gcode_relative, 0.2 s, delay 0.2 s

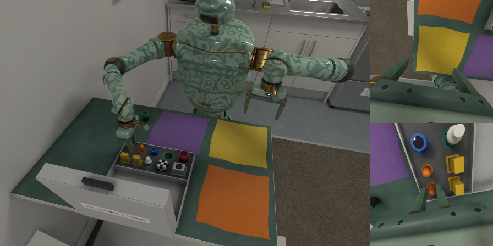R 618 -206 61, -1 0 -100, 99 10 -1, 24. L 410 275 208, 0 0 -100, 0 -100 0, 110. Base. Camera 1160 207 798, -69 -23 -69, -33 95 1

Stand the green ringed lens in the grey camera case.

T1 G91 G1 X-0.9 Y0.0 Z10.7
